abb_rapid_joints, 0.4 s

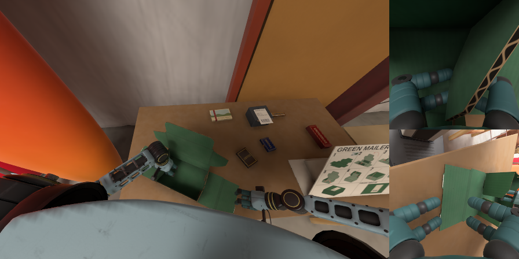R joints 59 74 -128 119 113 -13 -88, 204 -169 36, -3 67 -74, 5 74 67, 38, tips 18 -27 112, 19 27 111, -19 27 112, -19 -28 112. L joints -9 33 -33 112 23 -88 -64, 289 193 -6, -5 1 -100, 22 97 0, 0, tips 19 6 108, 19 -9 108, -19 -5 105, -19 10 107. Torso joints 773. Base. Head 10 57. Camera 119 11 700, 54 10 -84, 17 -98 0
T_ROB_R: MoveAbsJ [59.3,74.4,-127.6,119.1,113.1,-12.7,-88.3], vmax, fine, tool0;
T_ROB_R: g_MoveTo 38.3;
T_ROB_R: Set_thumb [18.4,-27.3,111.7];
T_ROB_R: Set_index [18.6,27.2,111.5];
T_ROB_R: Set_middle [-18.6,27.2,111.5];
T_ROB_R: Set_ring [-18.6,-27.9,112.2];
T_ROB_L: MoveAbsJ [-8.7,33.0,-32.7,112.3,23.0,-88.3,-64.2], vmax, fine, tool0;
T_ROB_L: g_MoveTo 0.0;
T_ROB_L: Set_thumb [18.5,5.6,107.5];
T_ROB_L: Set_index [18.6,-8.6,107.8];
T_ROB_L: Set_middle [-18.6,-4.6,105.4];
T_ROB_L: Set_ring [-18.6,10.5,106.8];
Set_torso [773.4];
Set_base [0.0,0.0,0.0];
Set_head [10.0,57.0];

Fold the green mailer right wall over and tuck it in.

T_ROB_R: MoveAbsJ [39.7,76.7,-105.8,119.0,103.4,-17.5,-81.8], vmax, fine, tool0;
T_ROB_R: g_MoveTo 38.1;
T_ROB_R: Set_thumb [18.4,-27.2,111.7];
T_ROB_R: Set_index [18.6,27.8,111.4];
T_ROB_R: Set_middle [-18.6,27.5,111.6];
T_ROB_R: Set_ring [-18.6,-27.4,111.4];
T_ROB_L: MoveAbsJ [-8.6,32.8,-32.8,111.3,23.2,-87.8,-64.5], vmax, fine, tool0;
T_ROB_L: Set_thumb [18.6,2.6,106.2];
T_ROB_L: Set_index [18.6,1.3,98.9];
T_ROB_L: Set_middle [-18.6,-0.5,101.9];
T_ROB_L: Set_ring [-18.6,9.4,108.8];
Set_base [0.1,0.0,0.0];
